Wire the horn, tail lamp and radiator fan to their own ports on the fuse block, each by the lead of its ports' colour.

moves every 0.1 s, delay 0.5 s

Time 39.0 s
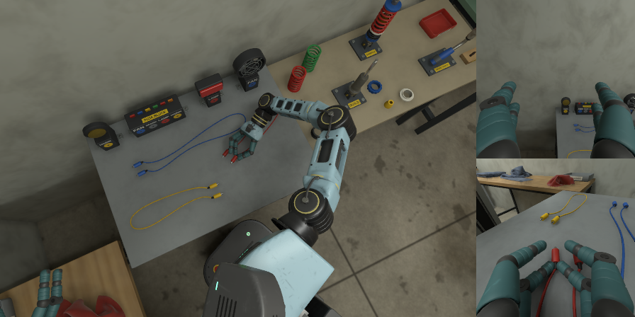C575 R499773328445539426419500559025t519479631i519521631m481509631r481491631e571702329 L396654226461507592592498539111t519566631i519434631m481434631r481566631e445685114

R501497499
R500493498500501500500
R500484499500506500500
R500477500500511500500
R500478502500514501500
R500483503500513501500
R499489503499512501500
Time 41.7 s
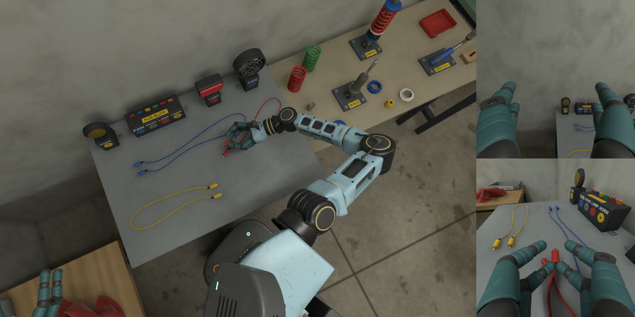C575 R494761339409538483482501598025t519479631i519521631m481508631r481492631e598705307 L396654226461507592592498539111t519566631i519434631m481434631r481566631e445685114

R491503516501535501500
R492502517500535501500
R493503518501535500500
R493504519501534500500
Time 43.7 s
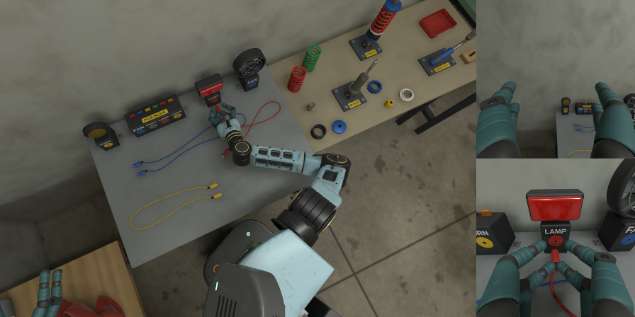C575 R482764368462535586591500541025t519479631i519521631m481508631r481492631e577736304 L396654226461507592592498539111t519566631i519434631m481434631r481566631e445685114

R500499502501501500500
R499499505502501501500
R498498507503502501500
R498499507503502502500
R498499506
R499499505
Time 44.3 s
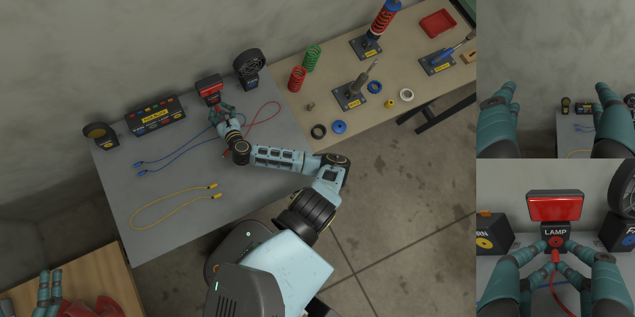C575 R482764368462535586591500541025t519479631i519521631m481508631r481492631e577736304 L396654226461507592592498539111t519566631i519434631m481434631r481566631e445685114

R499499504
R499499504
R498500505
R498500506
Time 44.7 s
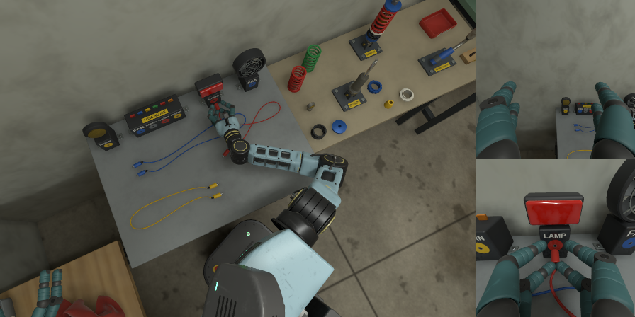C575 R481764371463532587592500539025t519479631i519521631m481508631r481492631e575737304 L396654226461507592592498539111t519566631i519434631m481434631r481566631e445685114

R497500507
R497501508
R496501511m500497499r500502500
R495501513m500495499r500503500
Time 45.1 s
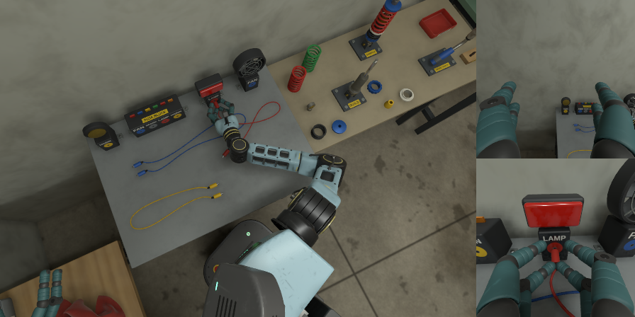C575 R480764372463532588592500538025t519479631i519521631m481508631r481492630e574737304 L396654226461507592592498539111t519566631i519434631m481434631r481566631e445685114

R495501514m500494498r500504500
R496501514m500491497r500505500
R498502508m500489496r500506500
R501501504m500487496r500506500
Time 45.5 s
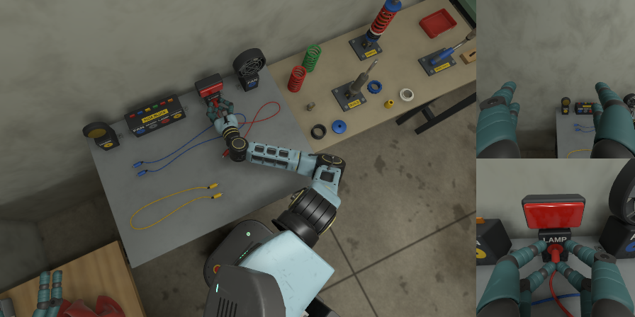C575 R480764373463532587592500539025t519479631i519521631m481508630r481493630e573738305 L396654226461507592592498539111t519566631i519434631m481434631r481566631e445685114

R502501501
R502501500
R502501499
R502501498m500497497r500501497
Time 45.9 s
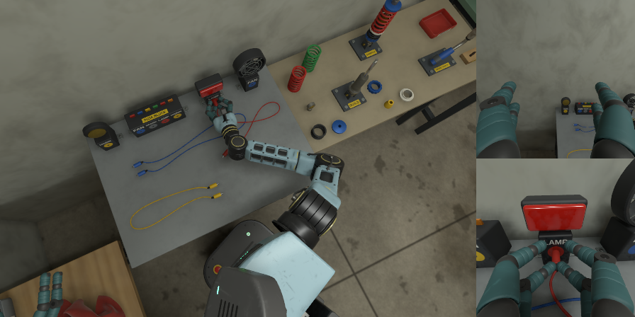C575 R479764374463532587592500539025t519479631i519521631m481509631r481493630e572738305 L396654225461507592592498539111t519566631i519434631m481434631r481566631e445685114

Rm500498497r500499498
Rm500499497r500498498
Rm500497496r500502497
Rm500494496r500505496
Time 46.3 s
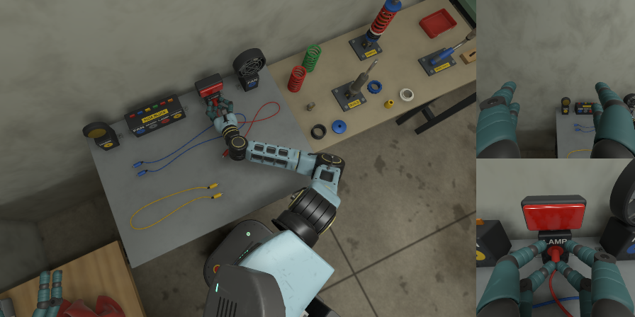C575 R479764374463532587592500539025t519479631i519521631m481508632r481492632e573737305 L396654226461507592592498539111t519566631i519434631m481434631r481566631e445685114

Rm500493497r500509496
hold
hold
R502497497m500516503r500486502
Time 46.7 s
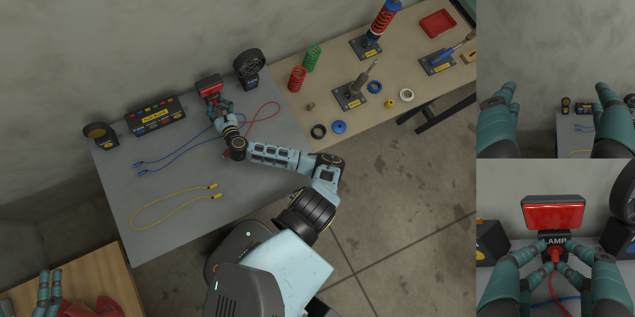C575 R480764374463532588592500538025t519479631i519521631m481508630r481490630e573738305 L396654226461507592592498539111t519566631i519434631m481434631r481566631e445685114

R503495494500499500500m500518502r500483502
R506490489500493500500m500520502r500482502
R509486485500485500500m500507501r500493501
R511484482500477500500m500499500r500501500
R512486481499471499500
R510489482499467499500
R509491482499465499500m500498500e531435515
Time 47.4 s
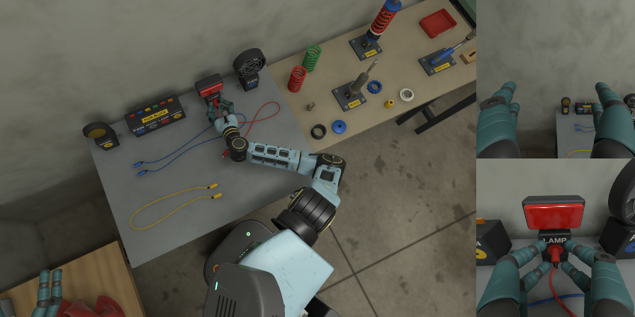C575 R480763372463532587592500539025t519479631i519521631m481520631r481481631e573737304 L396654226461507592592498539111t519566631i519434631m481434631r481566631e445685114

R506493482499465499500e524447508
R506495482499465499500
R506496483499465498500
R508497485499465498500
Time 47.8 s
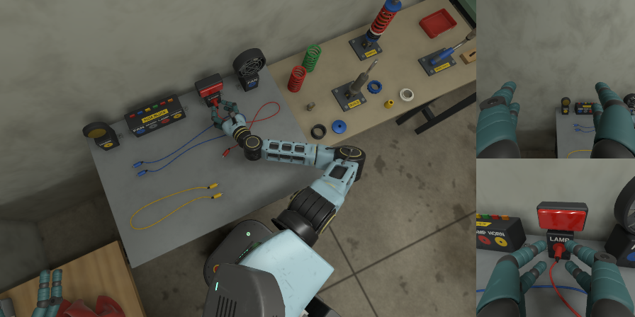C575 R483759367443532576580500560025t519479631i519521631m481522631r481478632e585726307 L396654226461507592592498539111t519566631i519434631m481434631r481566631e445685114

R510498486499465498500e505517484
R509500487499465498500e498520490
R509500487500466498500e492516500
R507501486500465499500e486510510
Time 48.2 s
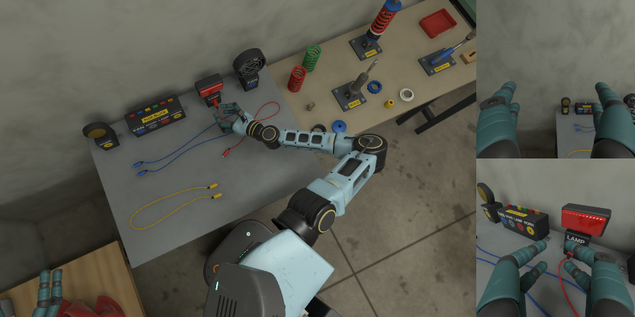C575 R485757361419533548551500586025t519479631i519521631m481521631r481479631e594708311 L396654226461507592592498539111t519566631i519434631m481434631r481566631e445685114

R506500486500465499500
R506500486500465500500
R506500485500465499500
R506501485501466499500
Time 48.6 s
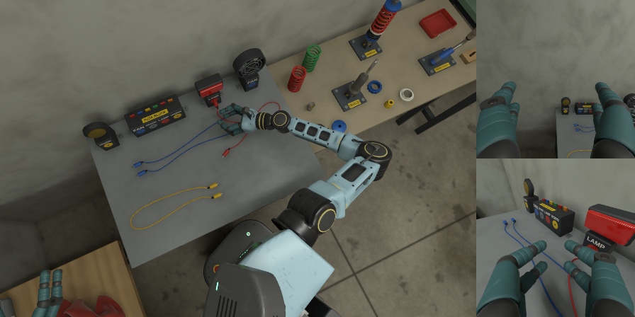C575 R487756356408536514515500599025t519479631i519521631m481521631r481479631e597711306 L396654226461507592592498539111t519566631i519434631m481434631r481566631e445685114

R506502484501466499500
R505505483501466499500
R504507482501466499500
R502510481501467499500
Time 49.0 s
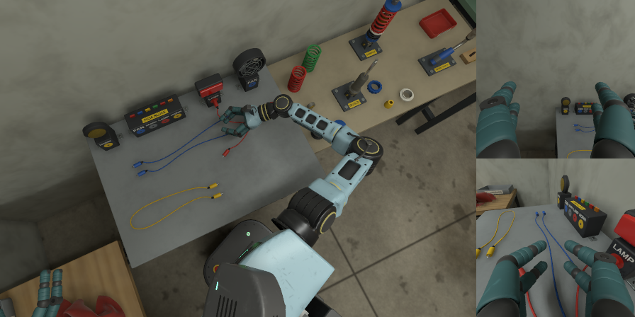C575 R489757350410537479477500597025t519479631i519521631m481521631r481479631e592714310 L396654226461507592592498539111t519566631i519434631m481434631r481566631e445685114

R501512482501473499500
R499514484501480500500
R499513487500488500500
R499512491
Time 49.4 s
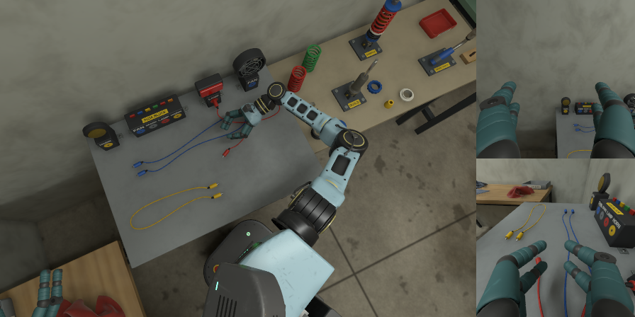C575 R491758345424538447443500582025t519479631i519521631m481521631r481479631e583716317 L396654226461507592592498539111t519566631i519434631m481434631r481566631e445685114

R499510494
R499507496
hold
R500503498
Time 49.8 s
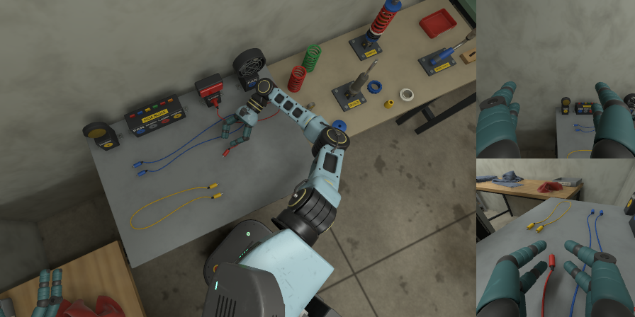C575 R492762339442539428422500563025t519479631i519521631m481521631r481479631e571722320 L396654226461507592592498539111t519566631i519434631m481434631r481566631e445685114

R500501499
hold
hold
R500501498
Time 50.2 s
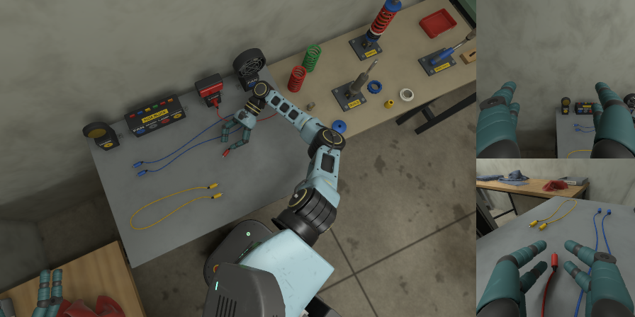C575 R492766337445539426420500560025t519479631i519521631m481521631r481479631e569724320 L396654226461507592592498539111t519566631i519434631m481434631r481566631e445685114

R499503496
R498509494500499500500
R498513492
R498515493
R499514495
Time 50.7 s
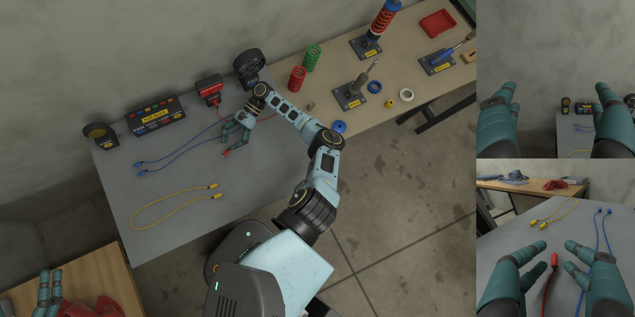C575 R492766337445539426420500560025t519479631i519521631m481521631r481479631e568724320 L396654226461507592592498539111t519566631i519434631m481434631r481566631e445685114

R499512497
R500509499
R500506499
hold
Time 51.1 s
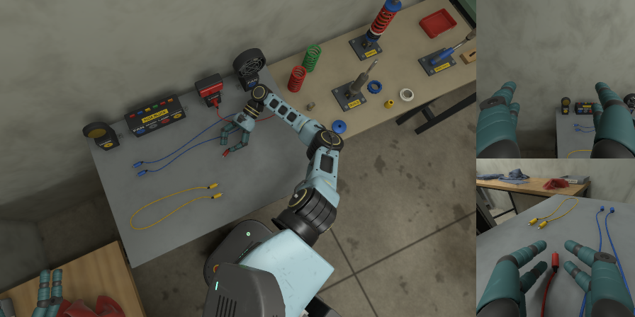C575 R491769335445539426420500559025t519479631i519521631m481521631r481479631e568725320 L396654226461507592592498539111t519566631i519434631m481434631r481566631e445685114

R501501499
hold
hold
Rm500490500r500510500
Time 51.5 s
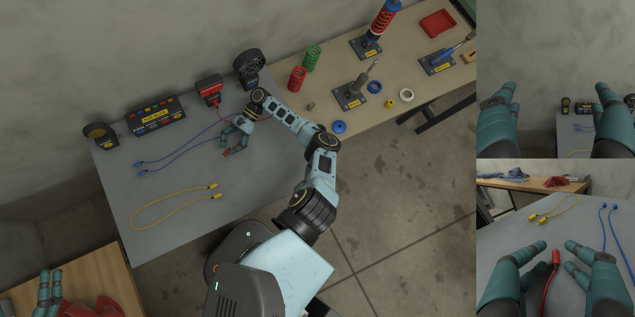C575 R491773334445539426420500559025t519479631i519521631m481521631r481479631e566727319 L396654226461507592592498539111t519566631i519434631m481434631r481566631e445685114

hold
Rm500489499r500511499
Rm500491499r500509499
Rm500494499r500506499
Rm500494498r500506498
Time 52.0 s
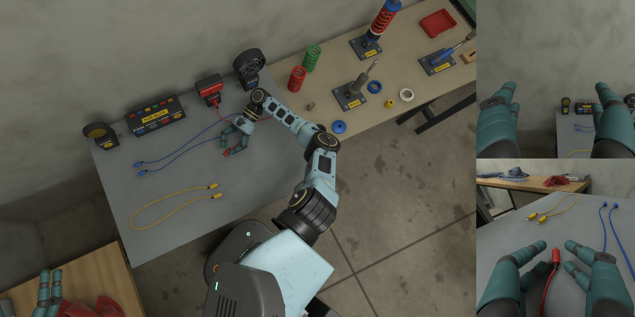C575 R491774334445539426420500559025t519479631i519521631m481521631r481479631e566727319 L396654226461507592592498539111t519566631i519434631m481434631r481566631e445685114

Rm500491497r500510497
Rm500488495r500513495
Rm500486493r500515493
Rm500484492r500516492
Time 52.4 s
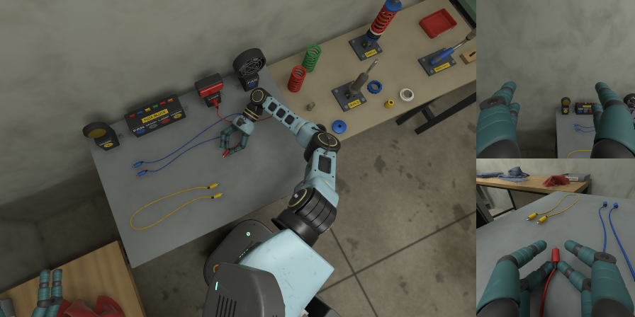C575 R491774334445539426420500559025t519479631i519521631m481510631r481490631e566727319 L396654226461507592592498539111t519566631i519434631m481434631r481566631e445685114

Rr500516492
hold
hold
R501497499
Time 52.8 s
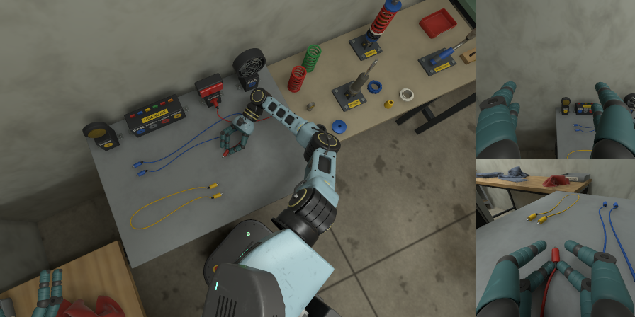C575 R491774334445539426420500559025t519479631i519521631m481509631r481491631e566727319 L396654226461507592592498539111t519566631i519434631m481434631r481566631e445685114

R500492498500501500500
R499482498500506500500
R496472499500512500500e530484498
R490467499500520501500e539478495
R483467499499527501500
R476474498499531501500
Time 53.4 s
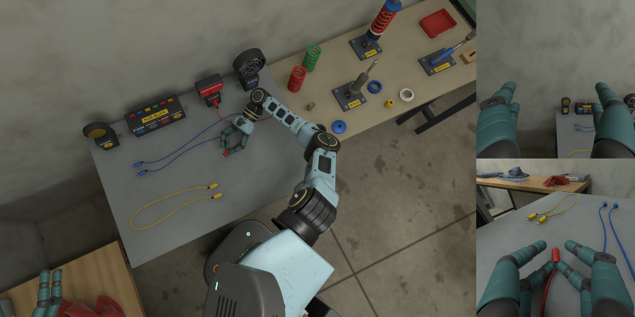C575 R491774334445539426420500559025t519479631i519521631m481509631r481492631e566727319 L396654226461507592592498539111t519566631i519434631m481434631r481566631e445685114

R471482498499534501500
R469490499499535501500
R469494499500535502500
R470497499500536502500
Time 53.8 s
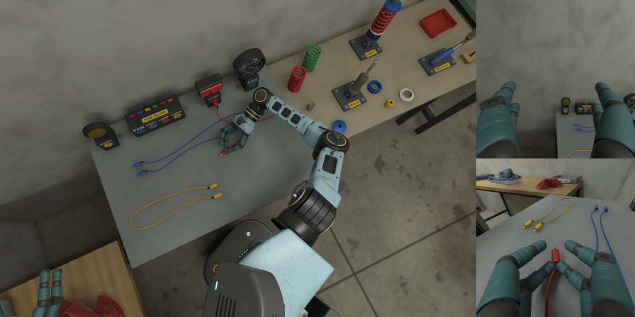C575 R489767334438539432426500568025t519479631i519521631m481509631r481492631e574723318 L396654226461507592592498539111t519566631i519434631m481434631r481566631e445685114

R471498499500535502500
R475498499500532502500
R478498499500527502500
R480498498500523502500
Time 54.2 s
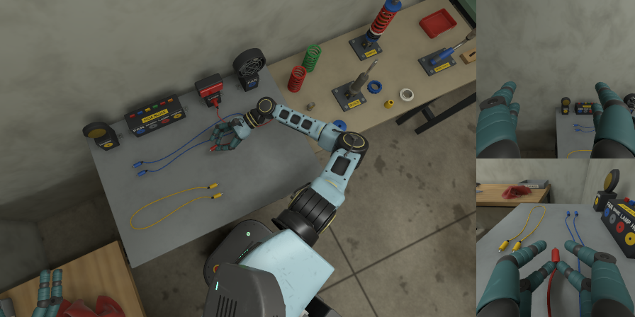C575 R480760334418539458454501589025t519479631i519521631m481509631r481492631e585717315 L396654226461507592592498539111t519566631i519434631m481434631r481566631e445685114

R481497499500524502500e479472529
R481498502501527502500e476486524
R481501503501530500500
R478503501501532498500
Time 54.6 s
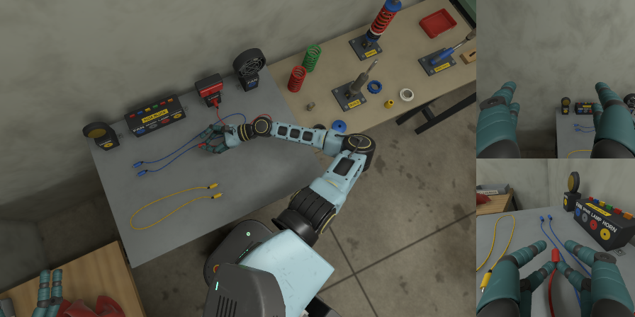C575 R470760335408538491490501600025t519479631i519521631m481509631r481492631e588714313 L396654226461507592592498539111t519566631i519434631m481434631r481566631e445685114

R474503498500533498500
R471502497500534499500
R468502498500535499500
R466502499500536500500
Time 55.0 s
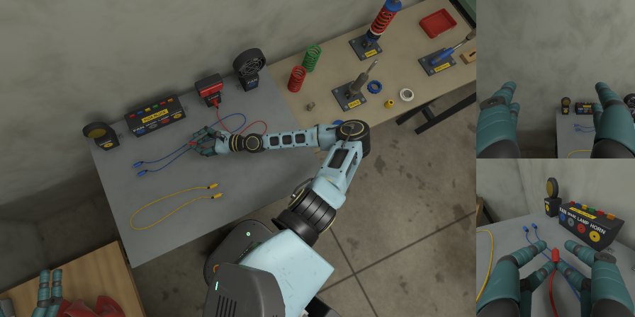C575 R462758335407534516517501599025t519479631i519521631m481509631r481492631e583707321 L396654226461507592592498539111t519566631i519434631m481434631r481566631e445685114

R465503501500535500500
R464506504501534501500
R468509508501531501500
R475512513501525501500
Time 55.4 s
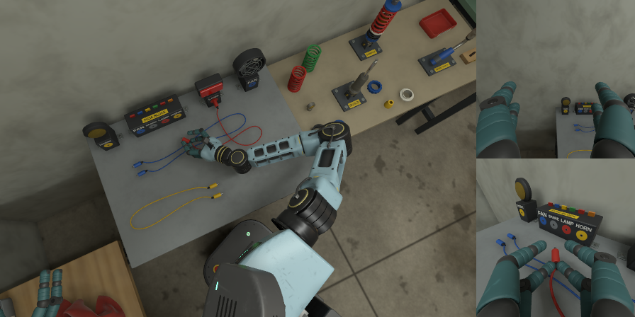C575 R455759336419535547551500586025t519479631i519521631m481509631r481492631e572718322 L396654226461507592592498539111t519566631i519434631m481434631r481566631e445685114

R484512516500518500500
R490509517
R494505516500505501500e486498499
R496502512
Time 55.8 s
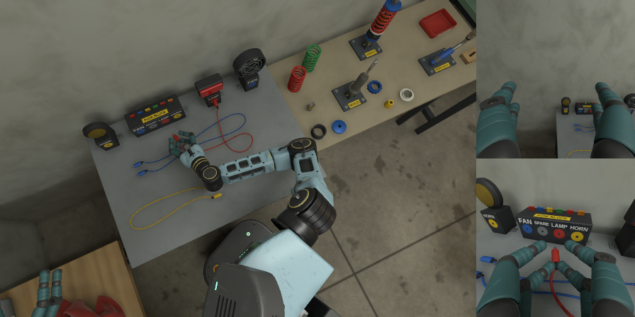C575 R444760338443535574579500561025t519479631i519521631m481509631r481492631e550736315 L396654226461507592592498539111t519566631i519434631m481434631r481566631e445685114

R497500509
R498500506
R499499504e499503496
R500500503e500505493
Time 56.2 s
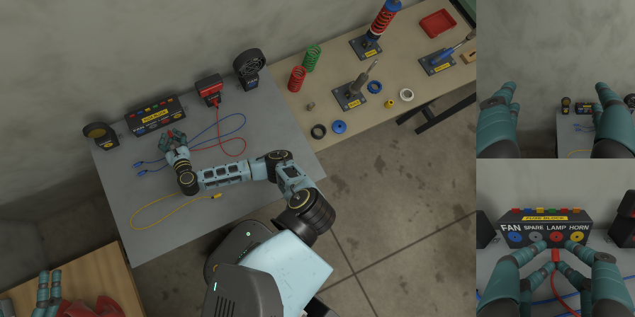C575 R437764342461535586591499541025t519479631i519521631m481509631r481492631e534741308 L395654226461507592592498539111t519566631i519434631m481434631r481566631e445685114

R501500502e501506492
hold
hold
hold
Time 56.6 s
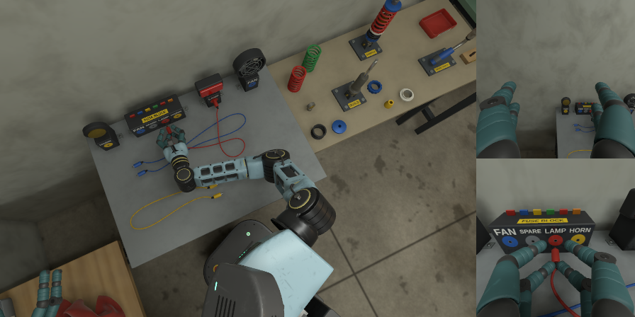C575 R436765346462534586592500540025t519479631i519521631m481509631r481492631e532740309 L396654226461507592592498539111t519566631i519434631m481434631r481566631e445685114

hold
hold
R500499502
R499498505500501500500
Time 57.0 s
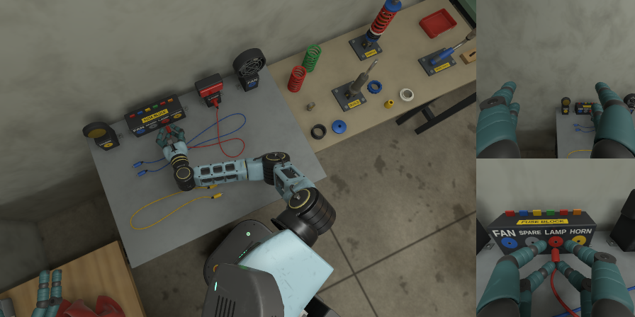C575 R435765346462534586592500540025t519479631i519521631m481509631r481492631e532741307 L396654226461507592592498539111t519566631i519434631m481434631r481566631e445685114

R498498507
R498498507
R499498506
R499499506
R499499505
R499500505
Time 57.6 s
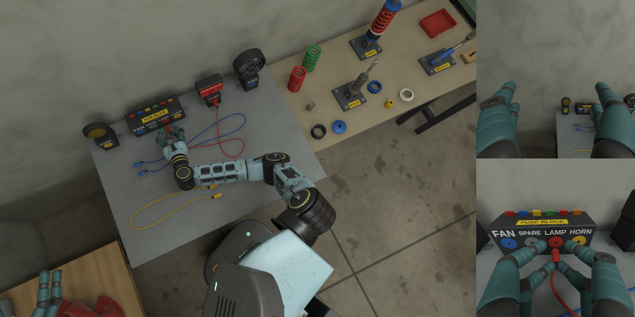C575 R435765347463534586592500540025t519479631i519521631m481509631r481492631e532741307 L396654226461507592592498539111t519566631i519434631m481434631r481566631e445685114

R499499505
R499500506
R498500507
R498500508
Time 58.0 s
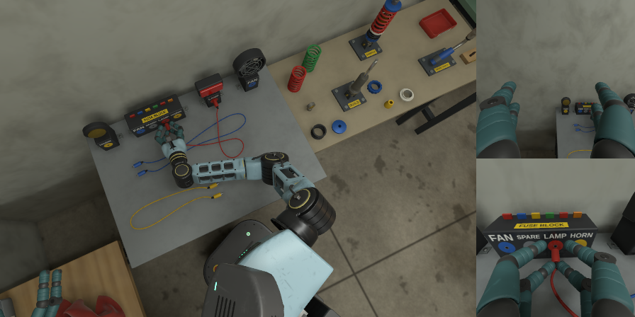C575 R434764349463534586592500539025t519479631i519521631m481509631r481492631e531741307 L396654226461507592592498539111t519566631i519434631m481434631r481566631e445685114

R497500510
R496500512501501501500m500495498r500503499
R496501513m500493497r500504498
R497501511m500490496r500506497
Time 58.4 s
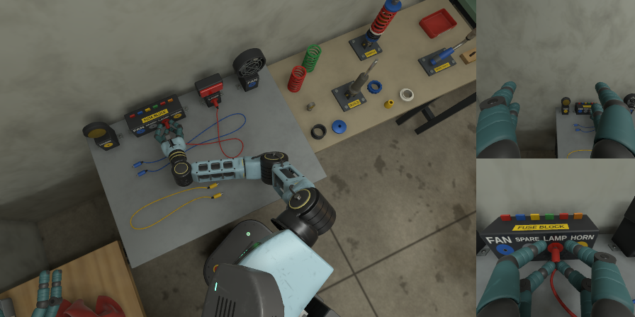C575 R434764351463534586592500539025t519479631i519521631m481509631r481492631e530741307 L396654226461507592592498539111t519566631i519434631m481434631r481566631e445685114

R499501507501500500500m500487495r500507497
R501501503m500488496r500509497
R502501500m500488497r500511498
R502500498
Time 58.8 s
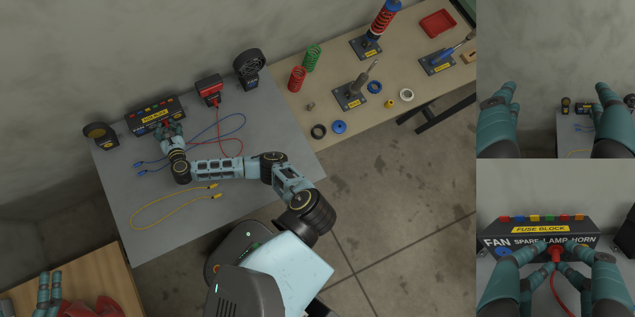C575 R433764352463534586592500539025t519479631i519521631m481509631r481492631e529740307 L396654226461507592592498539111t519566631i519434631m481434631r481566631e445685114

R502500497
R502500498
R502500498m500495497r500502497
Rm500494496
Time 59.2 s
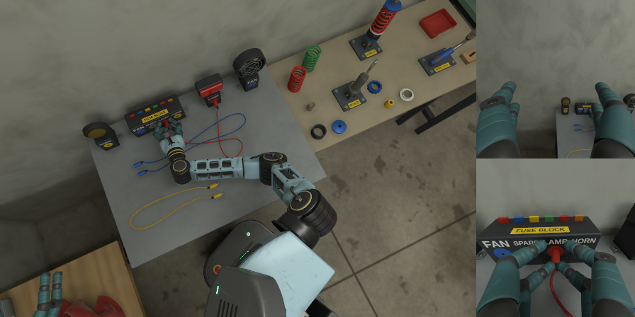C575 R433764352464534587592500539025t519479631i519521631m481509630r481492630e529740307 L396654225461507592592498539111t519566631i519434631m481434631r481566631e445685114

Rm500493496r500501497
Rm500491495r500504496
Rm500489494r500508495
Rm500487494r500512495
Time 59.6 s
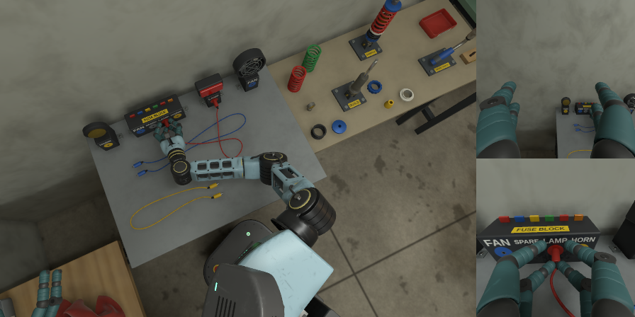C575 R433764352464534587592500539025t519479631i519521631m481510632r481492632e529741307 L396654226461507592592498539111t519566631i519434631m481434631r481566631e445685114

hold
hold
R502497496m500515501r500487501
R502494494500499500500m500518501r500485501
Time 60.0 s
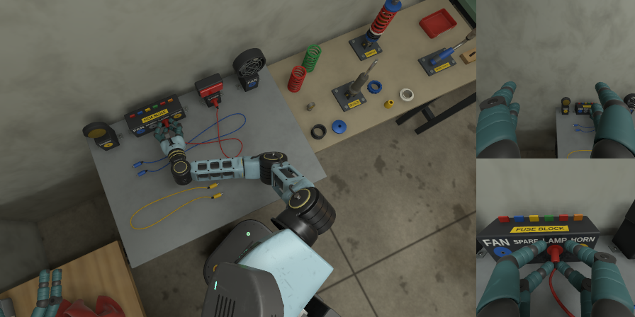C575 R433764352464534587592500539025t519479631i519521631m481509631r481490631e530741307 L396654226461507592592498539111t519566631i519434631m481434631r481566631e445685114

R503489487501493500500m500519500r500484500
R504484481502487501500m500507500r500493500e522497511
R503484476504479503500m500499500r500501500e533494515
R502486474507474505500e538492517
R500490475510471508500m500497500
R499493476512470510500
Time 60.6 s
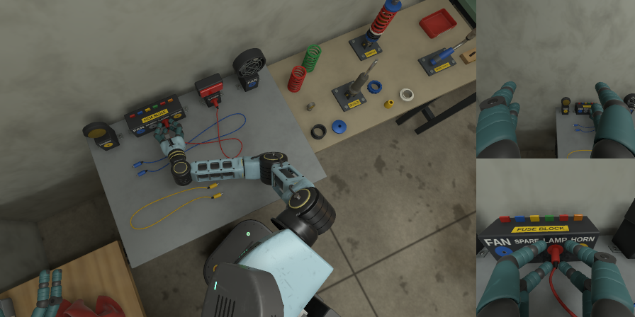C575 R433764351464533587592500539025t519479631i519521631m481516631r481484631e530741307 L396654226461507592592498539111t519566631i519434631m481434631r481566631e445685114

R497495478512469512500
R496497480510469513500
R494499481508468512500
R493501482505467509500
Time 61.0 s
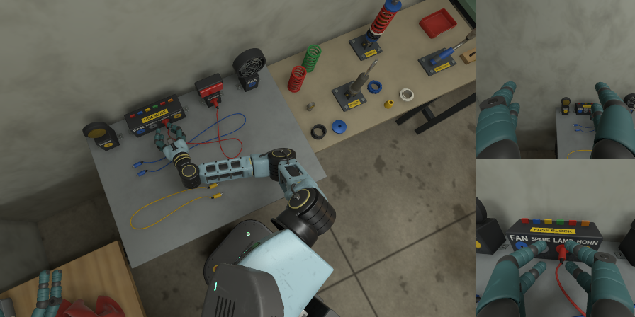C575 R433759344447529580583500555025t519479631i519521631m481522631r481478631e538740311 L396654226461507592592498539111t519566631i519434631m481434631r481566631e445685114

R492501483503466504500
R490501484500466499500e507485513
R489501485499467493500e501484514
R488502486498469489500e493474522
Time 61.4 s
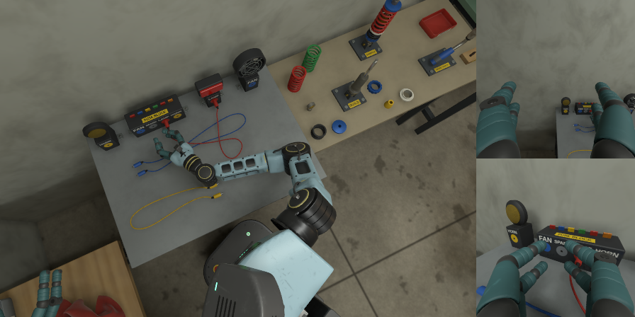C575 R432756337422512561561500579025t519479631i519521631m481521631r481479631e550737314 L396654226461507592592498539111t519566631i519434631m481434631r481566631e445685114

R487502486499471485500e481455534
R487502488500474483500e467433544
R487503489501475482500e453416543
R487505490502474482500e440410532
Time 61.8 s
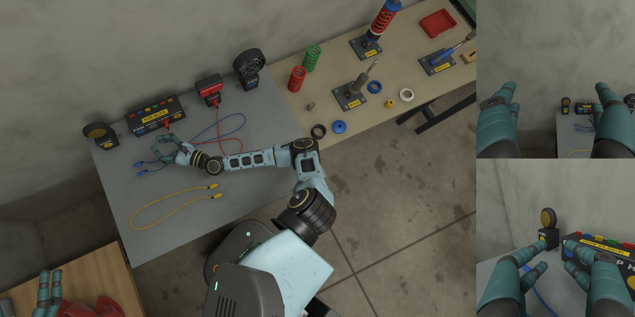C575 R428756330404503529529500596025t519479631i519521631m481521631r481479631e554733317 L396654226461507592592498539111t519566631i519434631m481434631r481566631e445685114

R487507490504473483500
R487509490505472485500
R487510490505475488500e439460491
R488512490504480492500e453483487
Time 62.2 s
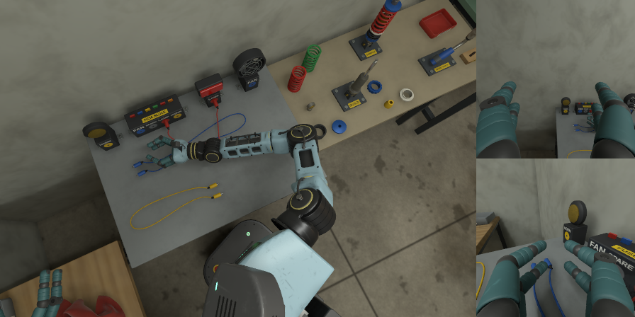C575 R423757323401515496496500600025t519479631i519521631m481521631r481479631e550722326 L396654226461507592592498539111t519566631i519434631m481434631r481566631e445685114

R491513490502487495500e469498488
R493512492e480506491
R496510494
R498508497
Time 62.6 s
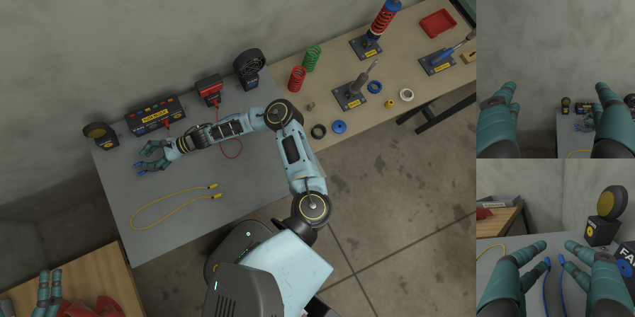C575 R418759318410531469468500595025t519479631i519521631m481521631r481479631e530698333 L396654226461507592592498539111t519566631i519434631m481434631r481566631e445685114

R499505498
R500503499
hold
hold
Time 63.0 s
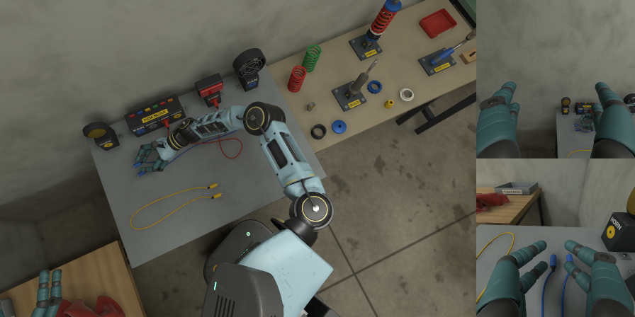C575 R415764315420539455451500587025t519479631i519521631m481521631r481479631e518694330 L396654226461507592592498539111t519566631i519434631m481434631r481566631e445685114

R501500500
hold
hold
hold
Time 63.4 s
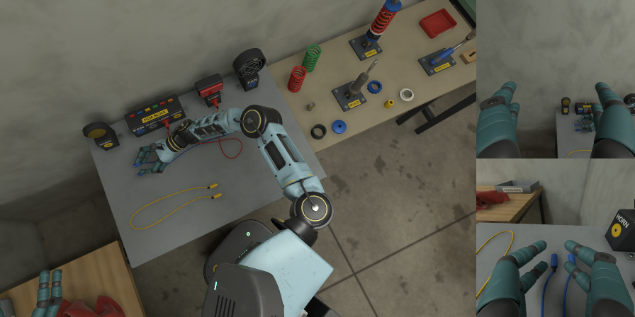C575 R414766314420539454451500587025t519479631i519521631m481521631r481479631e516696329 L396654226461507592592498539111t519566631i519434631m481434631r481566631e445685114

R500501499
R499503497
R498508495
R497513494
R498515495
R499515497
R500512498
